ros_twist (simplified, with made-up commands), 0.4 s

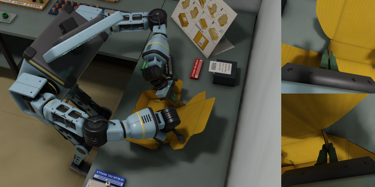R 589 -116 860, -27 0 -96, 0 -100 0, 8. L 596 109 861, 63 0 -78, 1 -100 0, 2. Base. Camera 890 -834 2229, -28 54 -80, 91 41 -4

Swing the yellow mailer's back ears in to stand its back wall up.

right_twist: {linear: {x: 0.000, y: 0.000, z: 0.000}, angular: {x: 0.00, y: 0.00, z: 0.00}}
right_gripper: {position: 0.000}
left_twist: {linear: {x: -0.001, y: 0.001, z: 0.002}, angular: {x: 0.01, y: 0.00, z: 0.00}}
left_gripper: {position: 0.040}
cmd_vel: {linear: {x: 0.000, y: 0.000}, angular: {z: 0.000}}
